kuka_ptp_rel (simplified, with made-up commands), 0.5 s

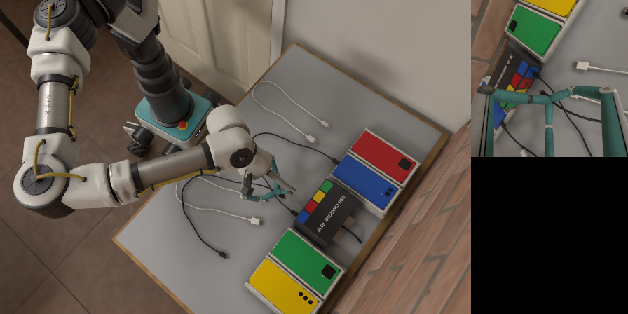R joints 99 58 -96 107 -115 69 59, 641 -238 30, 50 -3 -87, -86 6 -50, 0, tips 0 -3 165, 8 2 166, -7 3 168. Torso joints 264. Camera 718 -477 955, -24 28 -93, 85 52 -6

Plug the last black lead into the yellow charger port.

PTP_REL {A1 -2.07, A2 -7.08, A3 0.38, A4 -4.57, A5 -3.78, A6 1.13, A7 5.15}
